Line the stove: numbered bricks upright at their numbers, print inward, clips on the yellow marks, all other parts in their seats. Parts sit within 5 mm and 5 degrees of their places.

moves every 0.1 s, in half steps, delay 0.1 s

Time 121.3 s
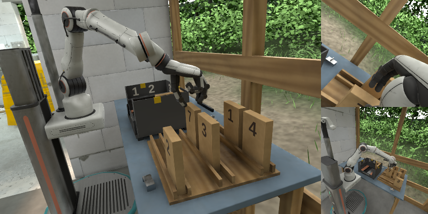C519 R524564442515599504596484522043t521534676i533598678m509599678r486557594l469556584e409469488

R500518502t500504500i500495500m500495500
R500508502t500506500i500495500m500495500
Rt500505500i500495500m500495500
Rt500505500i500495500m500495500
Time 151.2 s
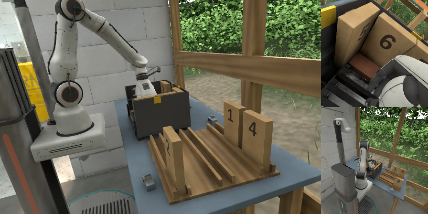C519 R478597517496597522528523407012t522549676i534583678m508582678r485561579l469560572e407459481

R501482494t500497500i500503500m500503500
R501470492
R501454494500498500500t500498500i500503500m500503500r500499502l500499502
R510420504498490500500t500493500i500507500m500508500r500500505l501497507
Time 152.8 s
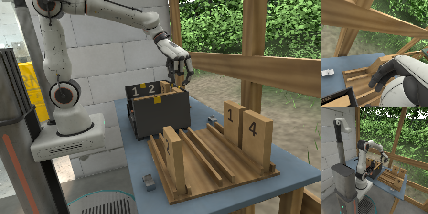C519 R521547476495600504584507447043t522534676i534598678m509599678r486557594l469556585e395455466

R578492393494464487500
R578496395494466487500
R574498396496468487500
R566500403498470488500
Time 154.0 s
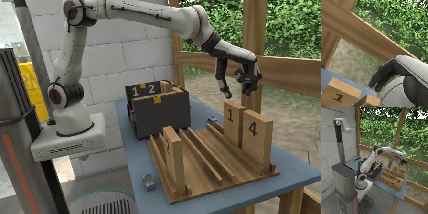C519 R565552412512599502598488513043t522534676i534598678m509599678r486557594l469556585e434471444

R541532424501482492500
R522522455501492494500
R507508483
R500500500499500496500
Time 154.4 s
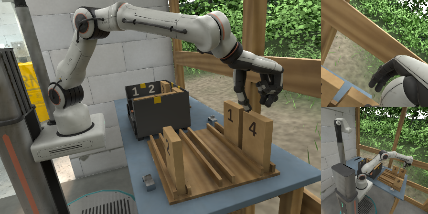C519 R572557401514599505597485521043t522534676i534598678m509599678r486557594l469556585e442480435

hold
hold
hold
hold
hold
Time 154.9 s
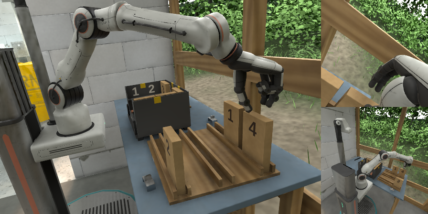C519 R572557401516599504596484521043t522534676i534598678m509599678r486557594l469556585e442480435

R497498504
hold
R495498503
hold
hold
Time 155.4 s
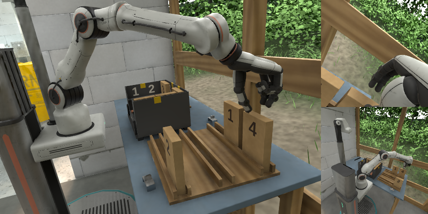C519 R572558402516599504596484521043t522534676i534598678m509599678r486557594l469556585e441479436

R500512502
R500530502502500502500
R500538502
R500534502t500502501i500497500m500497500
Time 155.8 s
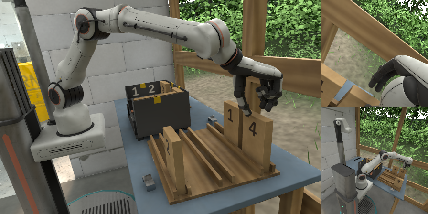C519 R572563402514599505597485521043t522534676i534598678m509599678r486557594l469556585e443481435

R500528502t500504501i500494500m500494500
R500520502t500504500
R498508502t499506500i500494500m500494500
Rt499506500i500494500m500494500
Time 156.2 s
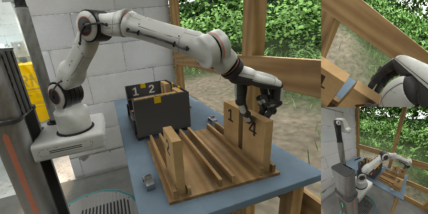C519 R572568402515599505597485521032t522539677i534592678m509592678r486557594l469556585e444482434

Ri500498500m500498500
Rt500501499i499498499m500499499
Rt501513496i498493498m499493497r500500498l501500498
Rt503526492i498486496m499487495r500500496l501500496
Rt504534488i498483494m499483493r500500496
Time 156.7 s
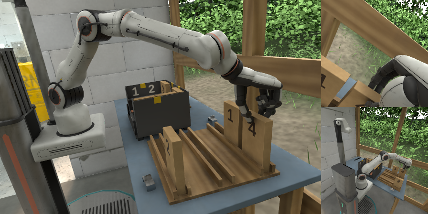C519 R572568402515599505597485521025t521543676i533589678m509589678r486557592l470556583e444482434

Rr500500496l501501496
R498494500t503534488i497483494r500500496l501501496
Rt503533488r500501496
Rr500501496l500501497
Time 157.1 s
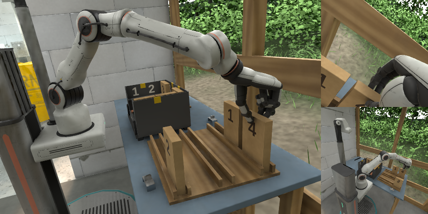C519 R572568402514599505597485521024t521543676i533589678m509589678r486557586l470557578e444482434

R498492498m499484493r499501496l500501497
hold
Rr499501497l500501497
R498486500
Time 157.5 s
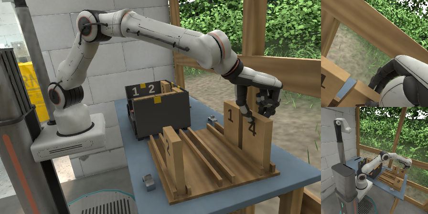C519 R572568402514599505597485521024t521543676i533589678m509589678r486558582l469558574e444482434

R498476500
R498458502r500502499l500501499
R498436502
R493412503
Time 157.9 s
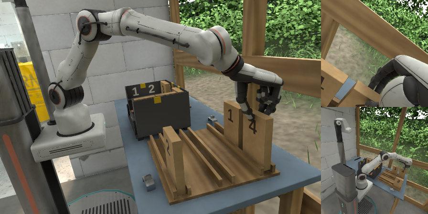C519 R572562401514599505597485521024t521543676i533588678m509589678r486560580l469560573e443481435

R486378502r500502499
R477358502
R475352502
R472358508
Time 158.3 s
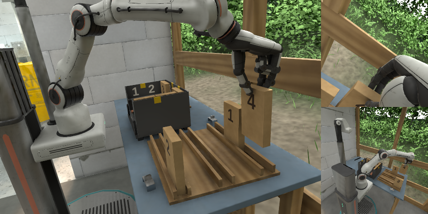C519 R569536402515599504597484521024t521543676i533588678m509589678r486561580l469560573e438476437

R469362517
R455384541
R439414577
R428444604
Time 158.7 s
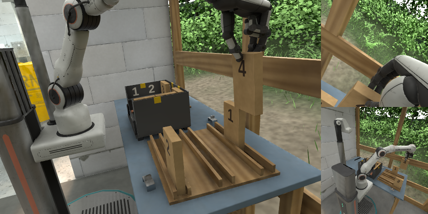C519 R560513410515599504597484521024t521543676i533588678m509588677r486561580l469560573e428467444

R423462615
R423476613
R423482613
R425486615500500500500
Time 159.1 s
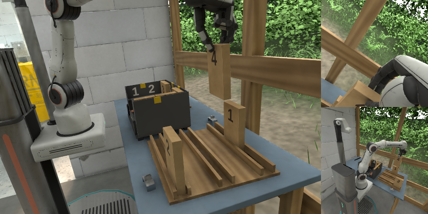C519 R544509435516599504597484521024t521543676i533588678m509588678r486561580l469560573e406457458

R425488615500502500500
R425490615502502500500
R425492613502504500500
R427494614502506500500
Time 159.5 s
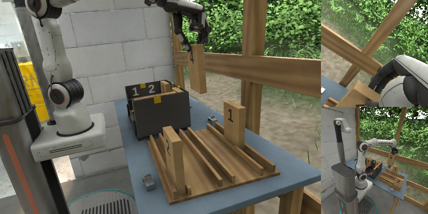C519 R528509461517599503597483518024t521543676i533588678m509588678r486561580l469560573e384455465

R427496614502504500500
R425498611502504500500
R425498611502506498500
R429498612502506498500
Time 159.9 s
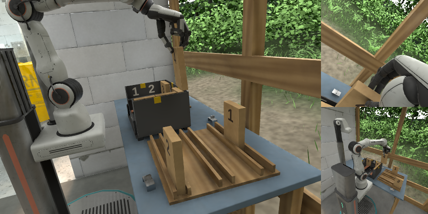C519 R513510486518598503597482513024t521543676i533588678m509588678r486561580l469560573e367458462

R431500612504504501500
R434510607504504501500
R439526602504504501500
R451550591502504500500
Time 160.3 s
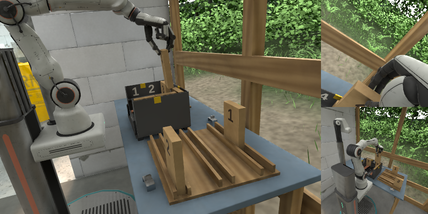C519 R499514510520598503598480509024t521543676i533588678m509588678r486561580l469560573e363460451

R472584572
R486610559
R489620553t502534488i498484495
R490604547
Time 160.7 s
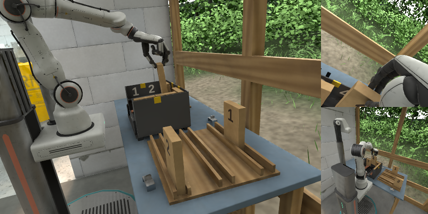C519 R494537525520598502598480508024t521543676i533588678m509589678r486561580l469560573e371458451

R492576535
R495544521
R497514506
R499496496502500500500
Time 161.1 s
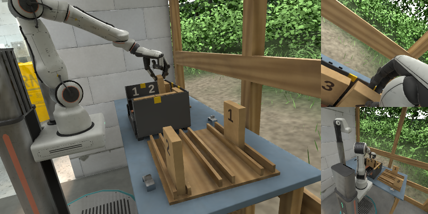C519 R493550531519598503598480509024t521543676i534588678m509589678r486561580l469560573e377456455

hold
hold
R498492498
hold
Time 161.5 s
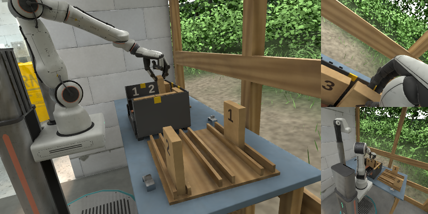C519 R493550530519598503598481508024t520543676i534588678m509589678r486561580l469560573e377456455

R501494496
hold
hold
hold
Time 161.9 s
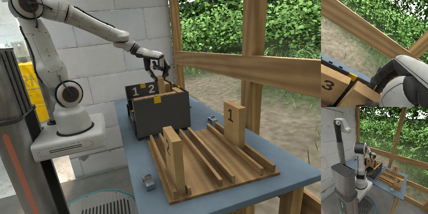C519 R493550530519598503598481508024t520543676i534588678m509589678r486561580l469560573e377456455

R500490498502502500500
R506488499504504503500
R518490501
R527492506500498500500
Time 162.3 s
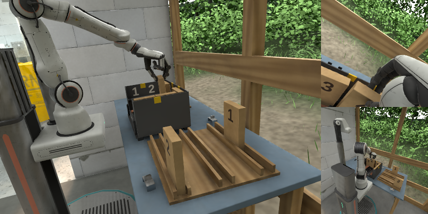C519 R495550530517598504598482507024t520543676i534588678m509589678r486561580l469560573e379456457

R519494509500492498500
R509494508500486498500
R511492506500480498500
R522492504500480498500
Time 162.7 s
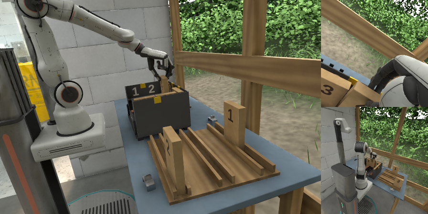C519 R499551533517598505597482517024t520543676i534588678m509589678r486561580l469560573e381455459

R530496503500486498500
R530502501500492498500
R518512499
R505520497
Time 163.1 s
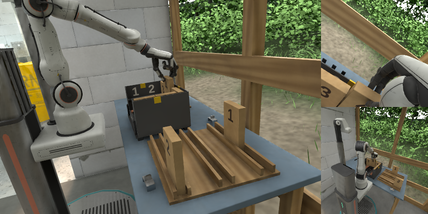C519 R505553534517598506595482524024t520543676i534588678m509589678r486561580l469560573e385455463

R495518495
R491512494
R492516497502500500500
R496524497
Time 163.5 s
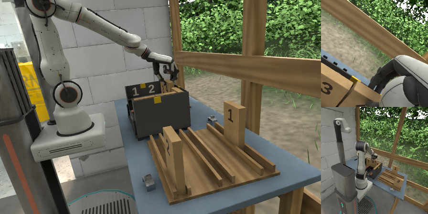C519 R504559533517598507595482524024t520543676i534588678m509589678r486561580l469560573e387455464

R500524498
R500520498t504534488
R498508498
hold
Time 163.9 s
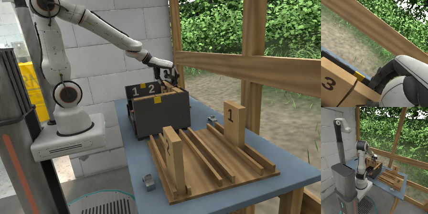C519 R505565533517598507595482524024t521543676i534588678m509589678r486561580l469560573e389455466

hold
R494500497t503526491i498488496m499488495
R490498496t501509498i499496499m500496499
Rt500499500i500501500m500501500
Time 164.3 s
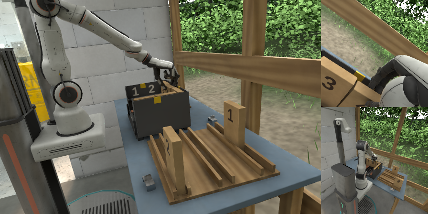C519 R505565533517598507595482524025t521544676i534590678m509590678r486561580l469560573e389455466

R492496497t500498500
R495492495t500497500i500500499m500500499
R494488497t500497500i500500499m500500499
R498482498t500495500i500503499m500502499r500499502l500499502
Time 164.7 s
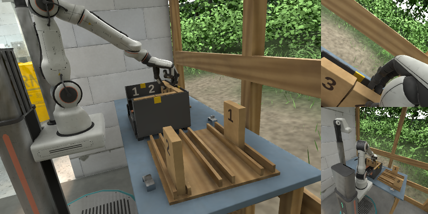C519 R504563533517598507595482524030t521541676i534592678m509593679r486561580l469560573e388455465

R502478498t500497500m500503499r500500505l500500504
R504468499r500499506l500498505
R509460493t501498500i500503500m500503500r500495506l501497508
R529464458t501496500i500504500m500504500r500496506l502497505
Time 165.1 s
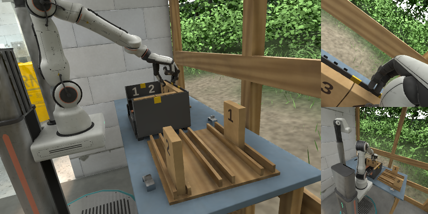C519 R506556533517598507595482524037t521537676i534595677m509596678r486559586l469557579e386455464

R552480419r500499507l501498504
R565490401498502502500t500498500l500500502
R571494398496504501500r500500503l500500503
R574498396496504501500r500500501
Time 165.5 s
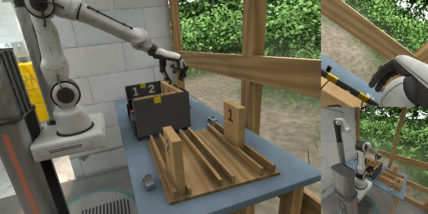C519 R518553514516599506596483523043t521534676i534599678m509599678r486557593l469556584e388455465

R572500396
R570500396496502499500
R567500397
R567502397
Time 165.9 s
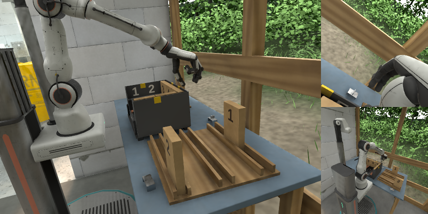C519 R534553492514599504596485522043t521534676i534599678m509599678r486557594l469556585e398456466

R566504393
R564506391
R560506390
R556506390
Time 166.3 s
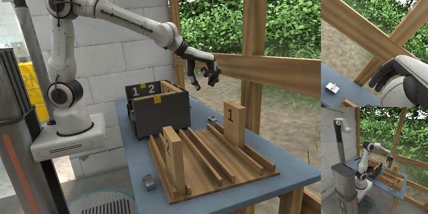C519 R548554468514599504596485522043t521534676i534599678m509599678r486557594l469556585e412458462

R556506390
R555508387
R548510390
R537508409
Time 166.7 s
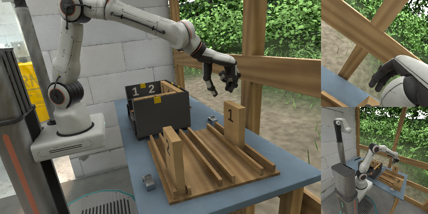C519 R560557443514599504596485522043t521534676i534599678m509599678r486557594l469556585e426464454

R527506435
R514500466
R502498490
hold
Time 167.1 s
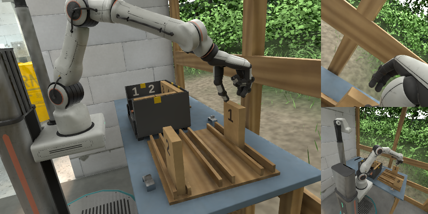C519 R564558434515599504596485522043t521534676i534599678m509599678r486557594l469556585e430467450

hold
hold
hold
hold
R495496503
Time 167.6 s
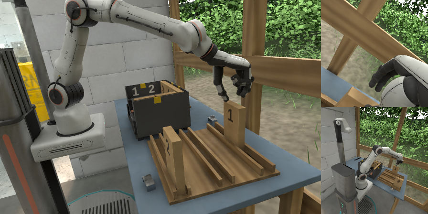C519 R564558434515599504596484522043t521534676i534599678m509599678r486557594l469556585e430467451

hold
hold
hold
R500514502502500500500
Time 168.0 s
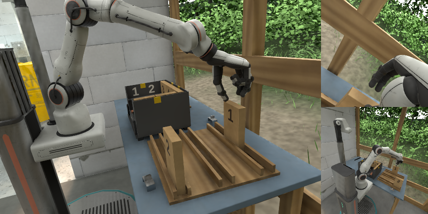C519 R564558435515599504596484522043t521534676i534599678m509599678r486557594l469556585e430467451

R502530502
R502540500
R500536500t500502500i500499500m500498500
R498528500t500504500i500497500m500496500
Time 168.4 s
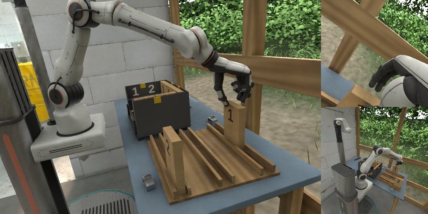C519 R565565435515599505596485522043t521534676i534598678m509599678r486557594l469556585e433469450

R498518502t500504500m500496500
R498508502t500504500i500497500m500496500
Rt500503500i500497500m500496500
Rt500503500i500497500m500496500
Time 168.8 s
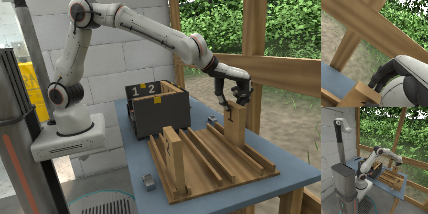C519 R565568435515599504596484522033t522539676i534594678m509593678r486557594l469556585e434469450

Rt500503500i500497500m500496500
Rt500503500i500497500m499500500
Rt500503500i500497500m500501500
Rt500499500i500501500m500499500
Rt501511498i499495499m500492498r500500498l501500498
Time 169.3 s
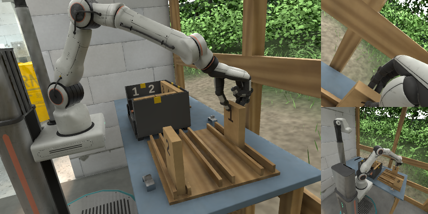C519 R565568435515599504596484522029t522542677i534592678m509592678r486557594l469556585e434469450

R498498500t502523493i498489497m499487496r500500496l501501496
Rt503533488i498484495m499484493r500500496
Rm499484493r500500496l501501496
Rt503532488i498484495m499482493r500500496l501501497
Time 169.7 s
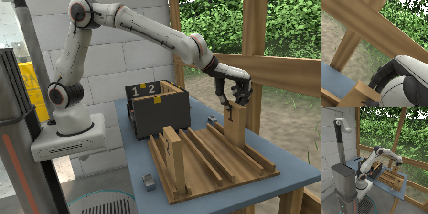C519 R565568435515599505596485522024t522545676i534591677m509590678r486557589l470557580e434469450

Rr500500496l501501497
R498494500r499501496l500501497
R498484498r499501496l500500497
R498470498r500501496l500501497
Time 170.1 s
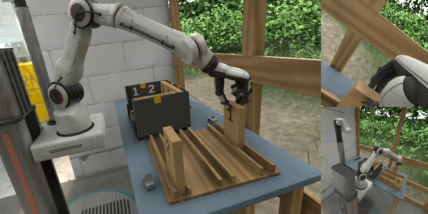C519 R565568435514599505596485522024t522545676i534590677m509590678r486558584l470558576e434469450

R498450498
R493428503r500502497l500501497
R471400516
R445382528500496498500
